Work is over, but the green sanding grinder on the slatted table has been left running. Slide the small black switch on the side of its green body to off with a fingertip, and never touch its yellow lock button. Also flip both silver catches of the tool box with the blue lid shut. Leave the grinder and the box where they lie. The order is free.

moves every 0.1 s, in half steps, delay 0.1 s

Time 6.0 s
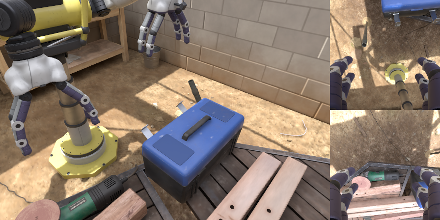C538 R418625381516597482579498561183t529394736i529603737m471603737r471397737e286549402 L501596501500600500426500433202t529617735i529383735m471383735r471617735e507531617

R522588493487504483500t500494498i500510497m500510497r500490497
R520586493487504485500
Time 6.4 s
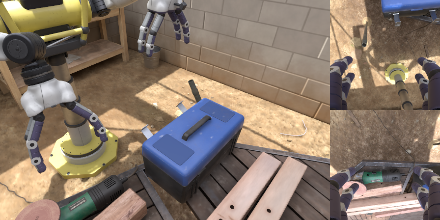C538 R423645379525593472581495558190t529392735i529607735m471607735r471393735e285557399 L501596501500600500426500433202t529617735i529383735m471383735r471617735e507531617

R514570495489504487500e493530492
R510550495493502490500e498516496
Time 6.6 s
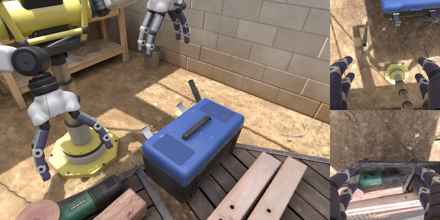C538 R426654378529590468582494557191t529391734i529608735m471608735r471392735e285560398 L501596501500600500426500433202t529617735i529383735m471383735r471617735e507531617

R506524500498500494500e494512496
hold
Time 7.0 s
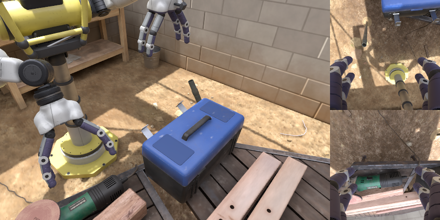C538 R427658377532588466582492556192t529391734i529608735m471608735r471392735e284562398 L501596501500600500426500433202t529617735i529383735m471383735r471617735e507531617

hold
R500500500
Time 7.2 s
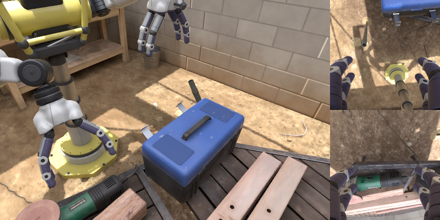C538 R427658377532588466582492556192t529391734i529608735m471608735r471392735e284562398 L501596501500600500426500433202t529617735i529383735m471383735r471617735e507531617

hold
hold
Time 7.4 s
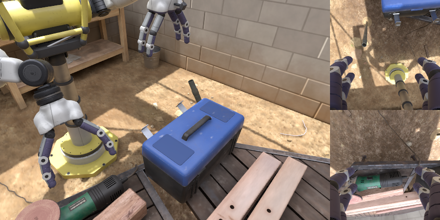C538 R427658377532588466582492556192t529391734i529608735m471608735r471392735e284562398 L501596501500600500426500433202t529617735i529383735m471383735r471617735e507531617

hold
hold
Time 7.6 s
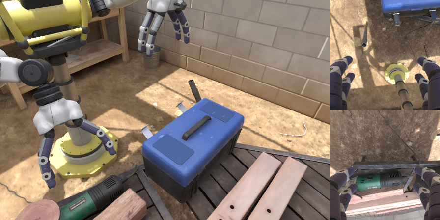C538 R427658377532588466582492556192t529391734i529608735m471608735r471392735e284562398 L501596501500600500426500433202t529617735i529383735m471383735r471617735e507531617

hold
hold
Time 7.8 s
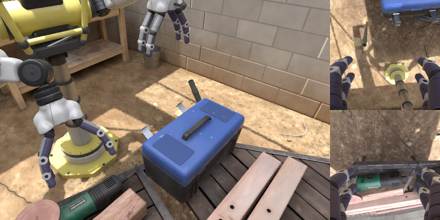C538 R427658377532588466582492556192t529391734i529608735m471608735r471392735e284562398 L501596501500600500426500433202t529617735i529383735m471383735r471617735e507531617

hold
hold
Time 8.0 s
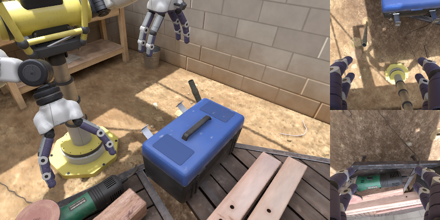C538 R427658377532588466582492556192t529391734i529608735m471608735r471392735e284562398 L501596501500600500426500433202t529617735i529383735m471383735r471617735e507531617

hold
hold
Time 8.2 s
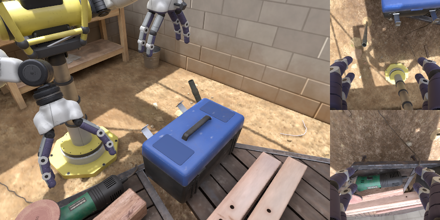C538 R427658377532588466582492556192t529391734i529608735m471608735r471392735e284562398 L501596501500600500426500433202t529617735i529383735m471383735r471617735e507531617

hold
hold
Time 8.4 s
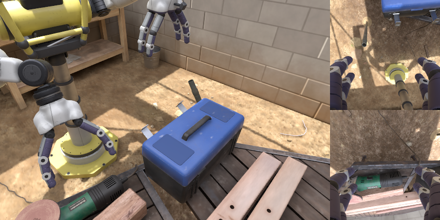C538 R427658377532588466582492556192t529391734i529608735m471608735r471392735e284562398 L501596501500600500426500433202t529617735i529383735m471383735r471617735e507531617

R509518489504500502500
R520534477508500505500
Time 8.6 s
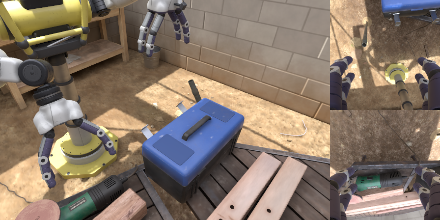C538 R427658377532588466582492556192t529391734i529608735m471608735r471392735e285563398 L501596501500600500426500433202t529617735i529383735m471383735r471617735e507531617

R528546468511500507500
R528544468511500507500
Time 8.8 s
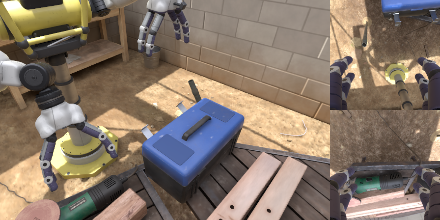C538 R430663374529591470582492556192t529391734i529608735m471608735r471392735e290566398 L501596501500600500426500433202t529617735i529383735m471383735r471617735e507531617

R522540472511500507500
R518532477508500505500t500503500i500499500m500499500r500501500
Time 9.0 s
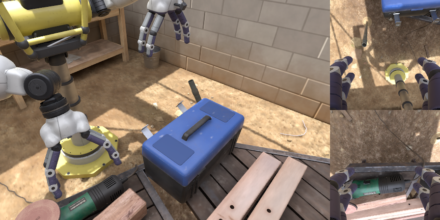C538 R432668371526593474583492556192t529391734i529608735m471608735r471392735e296570399 L501596501500600500426500433202t529617735i529383735m471383735r471617735e507531617

R513528479504500504500t500502500
R511522481502500502500
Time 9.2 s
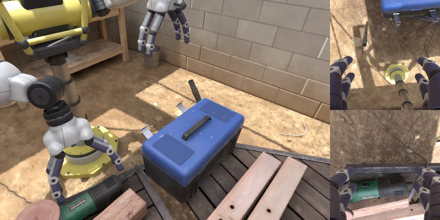C538 R434672369524595478583492556190t529393734i529608735m471608735r471392735e299572400 L501596501500600500426500433202t529617735i529383735m471383735r471617735e507531617

R505512490i500499500m500499500r500501500
R504502496
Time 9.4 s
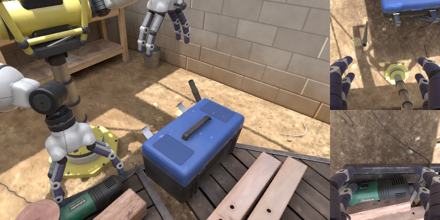C538 R435674367523595479583492555189t529393734i529607735m471607735r471393735e301573400 L501596501500600500426500433202t529617735i529383735m471383735r471617735e507531617

hold
Rt500506500i500494500m500494500r500506500
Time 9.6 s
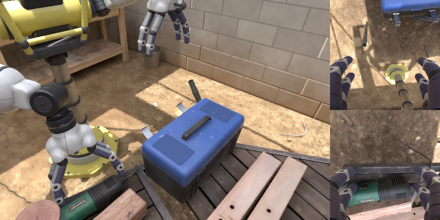C538 R435674367523595479583492555188t529393734i529607735m471607735r471393734e301573400 L501596501500600500426500433202t529617735i529383735m471383735r471617735e507531617

R500500500t500512500i500488500m500488500r500512500
Ri500488500m500488500r500513500
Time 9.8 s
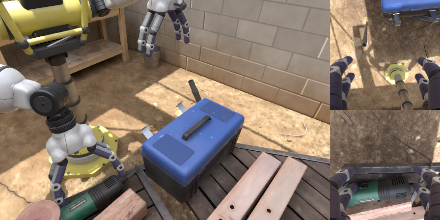C538 R435674367523595478583492555181t529397735i529603735m471603735r471395734e300573400 L501596501500600500426500433202t529617735i529383735m471383735r471617735e507531617

Rt500508500i500490500m500490500r500513500
Rt500504500i500495500m500502500r500501501
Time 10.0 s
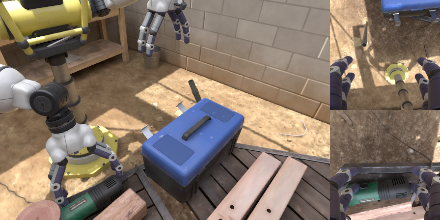C538 R435674367523595478583492555162t529406735i529594735m471597734r471401733e300573400 L501596501500600500426500433202t529617735i529383735m471383735r471617735e507531617

Rt500504500i500497500
Rt500497501i500493501m500490502r500512503
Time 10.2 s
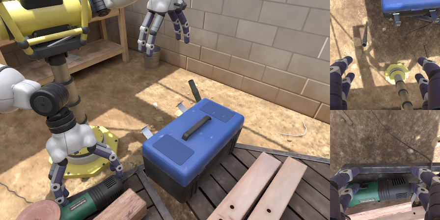C538 R435674367523595478583492555158t529408735i529591735m471599734r471400734e300573400 L501596501500600500426500433202t529617735i529383735m471383735r471617735e507531617

Rt500505503i500481502m500475503r500525503
Rt500515503i500469501m500463502r500539502
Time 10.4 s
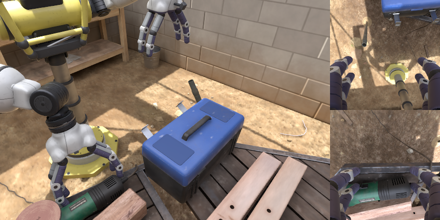C538 R435674367523595478583492555156t529406735i529588735m471597735r471401735e300573400 L501596501500600500426500433202t529617735i529383735m471383735r471617735e507531617

Rt500519502i500470500m500460502r500542502
Rt500517499i500475497m500457499r500538498
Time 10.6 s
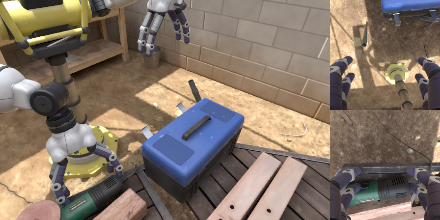C538 R436674368523595478583492555125t529418738i529568736m471592735r471412736e301573400 L501596501500600500426500433202t529617735i529383735m471383735r471617735e507531617

Rt500489497i500527499m500498499r500497499
Rm500498499r500497498
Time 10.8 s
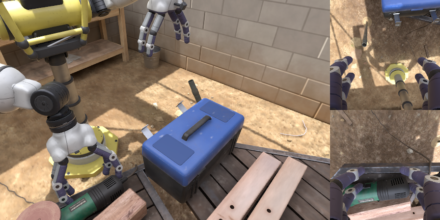C538 R436674368523595478583492555101t529427737i529554735m471592735r471412735e301573400 L501596501500600500426500433202t529617735i529383735m471383735r471617735e507531617

Ri500532499m500497499r500497499 L500500500
Rm500495500r500498499
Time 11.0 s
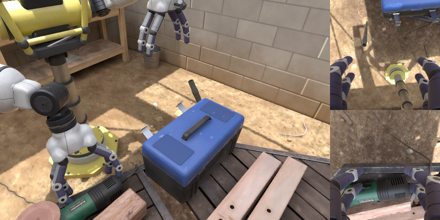C538 R435674367523595478583492556147t529412735i529584736m471594734r471410734e301573400 L501596501500600500426500433202t529617735i529383735m471383735r471617735e507531617

hold
Rm500494501
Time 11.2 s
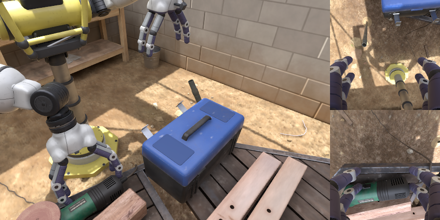C538 R435674367523595478583492556154t529410735i529590735m471593734r471409734e301573400 L501596501500600500426500433202t529617735i529383735m471383735r471617735e507531617

Rm500494501
Rm500493501
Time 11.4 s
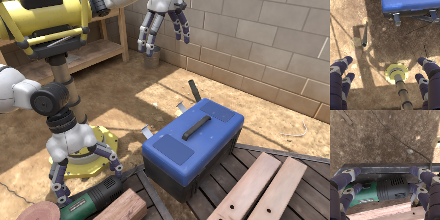C538 R435674367523595478583492556154t529410735i529590734m471593734r471408734e301573400 L501596501500600500426500433202t529617735i529383735m471383735r471617735e507531617

Rr500501501
Rm500493501
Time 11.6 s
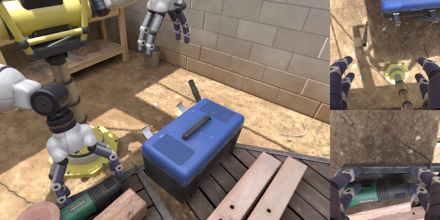C538 R435674367523595478583492556154t529410735i529590734m471592734r471408734e301573400 L501596501500600500426500433202t529617735i529383735m471383735r471617735e507531617

Rr500502501
Rm500493501
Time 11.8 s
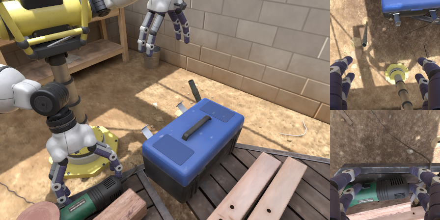C538 R435674367523595478583492556154t529410735i529590734m471592734r471408734e301573400 L501596501500600500426500433202t529617735i529383735m471383735r471617735e507531617

Rr500503500
hold
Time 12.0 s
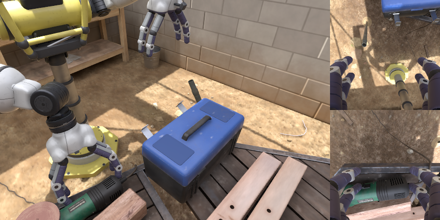C538 R435674367523595478583493556154t529410735i529590734m471591734r471408734e301573400 L501596501500600500426500433202t529617735i529383735m471383735r471617735e507531617

Rm500493501r500504500
Rr500504501
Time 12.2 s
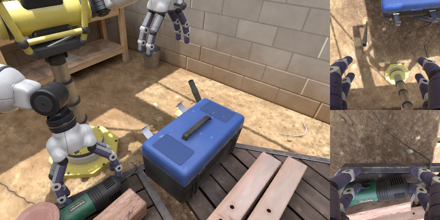C538 R435674367523595478583493556154t529410735i529590734m471591734r471408734e301573400 L501596501500600500426500433202t529617735i529383735m471383735r471617735e507531617

hold
Rm500492502r500505501
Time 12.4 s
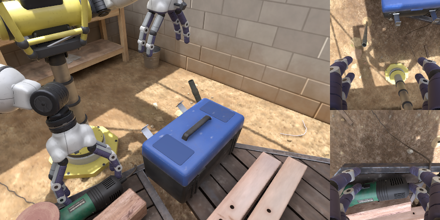C538 R435674367523595478583492556154t529410735i529590734m471591734r471408734e301573400 L501596501500600500426500433202t529617735i529383735m471383735r471617735e507531617

hold
hold
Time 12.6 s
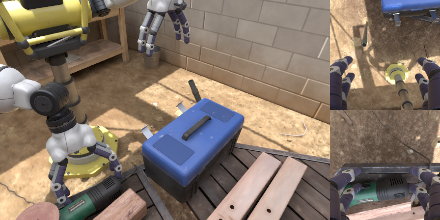C538 R435674367523595478583493556154t529410735i529590734m471591735r471408734e300573400 L501596501500600500426500433202t529617735i529383735m471383735r471617735e507531617

Rr500506501
Rm500492501
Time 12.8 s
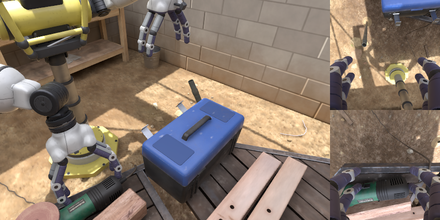C538 R435674367524595478583492556154t529410735i529590734m471591735r471408734e300573400 L501596501500600500426500433202t529617735i529383735m471383735r471617735e507531617

hold
Rr500507501
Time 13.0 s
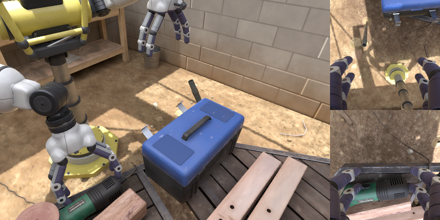C538 R435674367524595478583492556154t529410735i529590734m471591735r471408734e300573400 L501596501500600500426500433202t529617735i529383735m471383735r471617735e507531617

hold
Rm500492500
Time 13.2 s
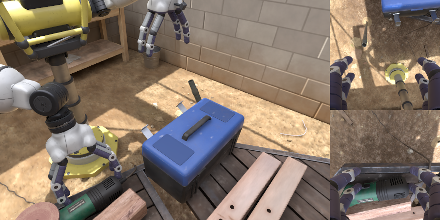C538 R435674367524595478583492556155t529410735i529590734m471591735r471408734e300573400 L501596501500600500426500433202t529617735i529383735m471383735r471617735e507531617

Rr500508501
hold
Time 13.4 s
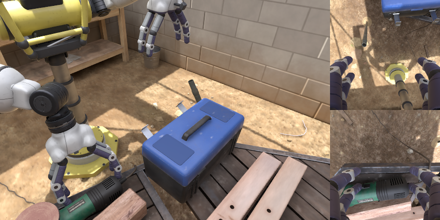C538 R435674367523595478583492556155t529410735i529590734m471591735r471408734e300573400 L501596501500600500426500433202t529617735i529383735m471383735r471617735e507531617

hold
Rm500492501
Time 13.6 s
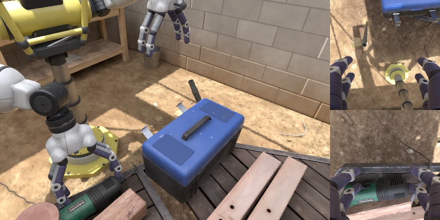C538 R435674367523595478583493556155t529410735i529590734m471591734r471408734e300573400 L501596501500600500426500433202t529617735i529383735m471383735r471617735e507531617

Rr500509501
hold
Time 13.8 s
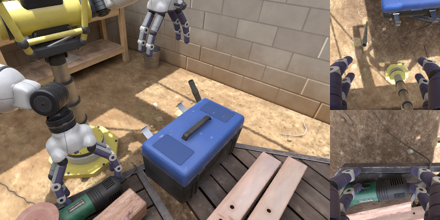C538 R435674367523595478583493556155t529410735i529590734m471591734r471408734e300573400 L501596501500600500426500433202t529617735i529383735m471383735r471617735e507531617

hold
Rr500509501 L500500500
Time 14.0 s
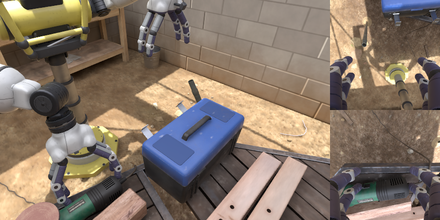C538 R435674367523595478583493556155t529410735i529590734m471591734r471408734e300573400 L501596501500600500426500433202t529617735i529383735m471383735r471617735e507531617

Rm500491501r500510501
hold
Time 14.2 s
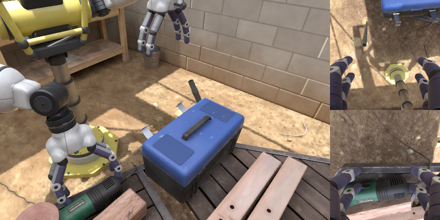C538 R435674367523595478583493556155t529410735i529590734m471591734r471408734e300573400 L501596501500600500426500433202t529617735i529383735m471383735r471617735e507531617

hold
hold
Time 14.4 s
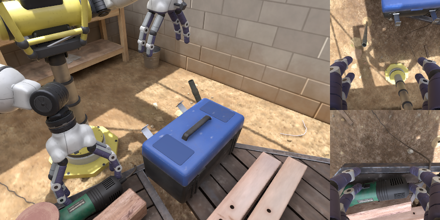C538 R435674367523595478583493556155t529410735i529590734m471591734r471409734e300573400 L501596501500600500426500433202t529617735i529383735m471383735r471617735e507531617

Rr500510501
hold
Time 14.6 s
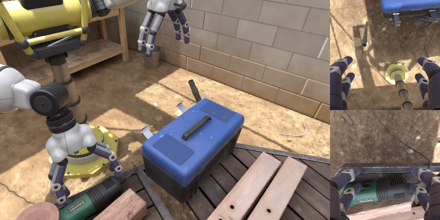C538 R435674367523595478583493556155t529410735i529590734m471591734r471409734e300573400 L501596501500600500426500433202t529617735i529383735m471383735r471617735e507531617

Rr500511501
hold
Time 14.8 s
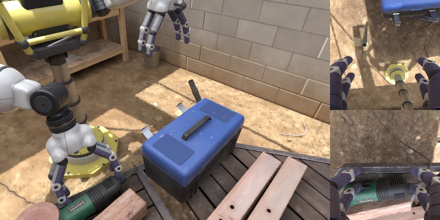C538 R435674367523595478583493556155t529410735i529590734m471591734r471409734e301573400 L501596501500600500426500433202t529617735i529383735m471383735r471617735e507531617

hold
hold
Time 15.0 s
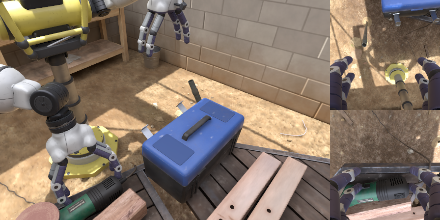C538 R435674367523595478583492556155t529410735i529590734m471591734r471409734e301573400 L501596501500600500426500433202t529617735i529383735m471383735r471617735e507531617

Rr500511501
hold
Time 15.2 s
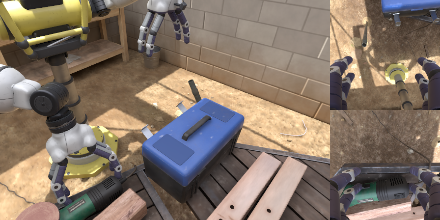C538 R435674367523595478583492556155t529410735i529590734m471591734r471409734e301573400 L501596501500600500426500433202t529617735i529383735m471383735r471617735e507531617

hold
Rm500490501
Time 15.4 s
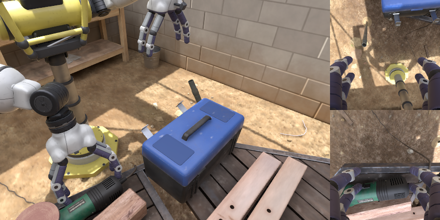C538 R435674367523595478583492556155t529410735i529590734m471591734r471409734e301573400 L501596501500600500426500433202t529617735i529383735m471383735r471617735e507531617

Rr500512501
Rt500492500i500507500m500497502r500504502 L500502496500502500500t500493500i500507500m500507500r500493500
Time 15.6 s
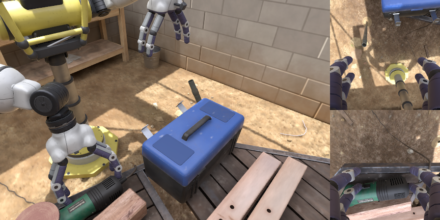C538 R435674367523595478583492556155t529410735i529590734m471591734r471409734e301573400 L501596501500600500426500433202t529617735i529383735m471383735r471617735e507531617

Rt500489500i500510500m500503502r500499502 L495506484500508496500t500488500i500512500m500512500r500488500
Ri500509500m500504502r500497502 L492514468499514492500t500489500i500511500m500511500r500489500
